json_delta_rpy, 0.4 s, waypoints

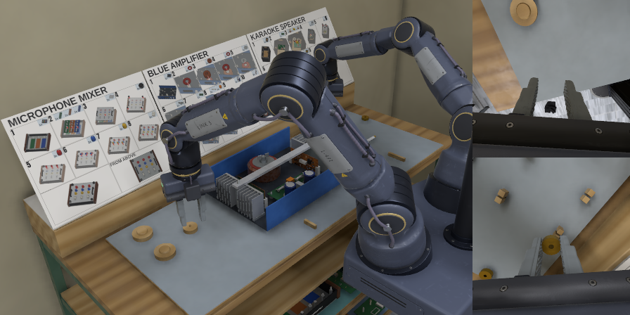R 636 -328 922, 0 0 -100, 77 63 0, 23. L 413 425 1014, 0 0 -100, -38 -93 0, 34. Base. Camera -377 949 1730, 65 -55 -51, -67 -74 -6

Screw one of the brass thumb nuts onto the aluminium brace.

{"right": {"position": {"x": -32.2, "y": 141.1, "z": 29.5}, "rotation": {"roll": 0.0, "pitch": 0.1, "yaw": 13.1}, "grip": 0.00}, "left": {"position": {"x": 0.1, "y": 0.3, "z": -0.1}}, "base": {"forward": 0.1, "left": -0.1, "turn_left": 0.0}}
